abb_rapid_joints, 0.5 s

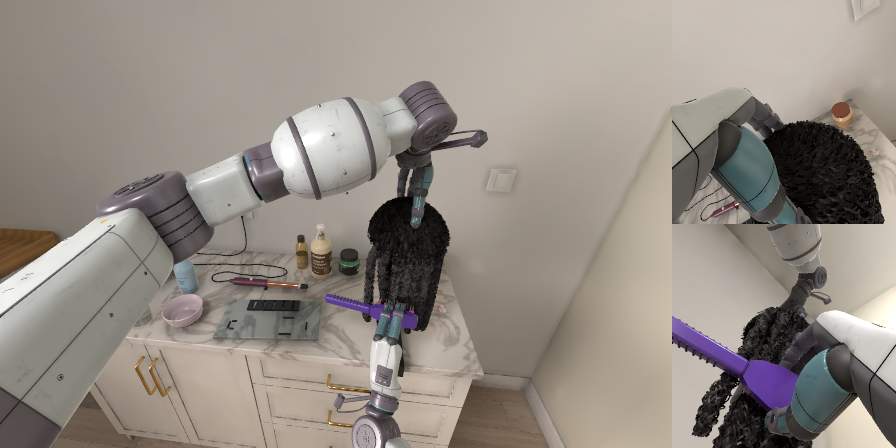R joints 23 17 -42 91 61 67 -62, 684 -81 198, 96 -25 11, -11 0 99, 53, tips 21 19 153, 29 92 155, 6 93 155. L joints 101 15 -73 86 52 -92 66, 787 -110 461, 1 -1 -100, -100 -2 -1, 119, tips 21 12 150, 30 -129 153, 6 -131 154. Torso joints 544. Base. Head 6 29. Camera 150 8 750, 87 9 -48, 10 -100 0
T_ROB_R: MoveAbsJ [23.3,16.6,-42.4,91.5,60.8,67.4,-62.2], vmax, fine, tool0;
T_ROB_R: g_MoveTo 52.9;
T_ROB_R: Set_thumb [20.8,18.9,153.3];
T_ROB_R: Set_index [29.5,91.9,154.6];
T_ROB_R: Set_middle [5.9,92.5,155.3];
T_ROB_L: MoveAbsJ [101.2,14.8,-73.1,86.1,52.3,-92.0,66.2], vmax, fine, tool0;
T_ROB_L: g_MoveTo 119.0;
T_ROB_L: Set_thumb [21.0,12.2,150.5];
T_ROB_L: Set_index [30.2,-129.0,153.5];
T_ROB_L: Set_middle [6.3,-130.6,154.3];
Set_torso [544.0];
Set_base [0.0,0.0,0.0];
Set_head [5.6,28.5];

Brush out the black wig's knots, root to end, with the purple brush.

T_ROB_R: MoveAbsJ [16.8,14.1,-41.3,91.1,69.4,63.0,-65.7], vmax, fine, tool0;
T_ROB_R: g_MoveTo 38.4;
T_ROB_R: Set_thumb [26.0,71.8,136.4];
T_ROB_R: Set_index [29.1,57.2,143.7];
T_ROB_R: Set_middle [6.7,71.8,148.8];
T_ROB_L: MoveAbsJ [101.0,14.9,-73.4,86.5,52.4,-92.8,66.9], vmax, fine, tool0;
T_ROB_L: g_MoveTo 106.4;
T_ROB_L: Set_thumb [16.9,7.2,151.4];
T_ROB_L: Set_index [27.6,-112.7,156.9];
T_ROB_L: Set_middle [5.1,-122.4,155.2];
Set_torso [542.9];
Set_base [-0.1,0.0,0.0];
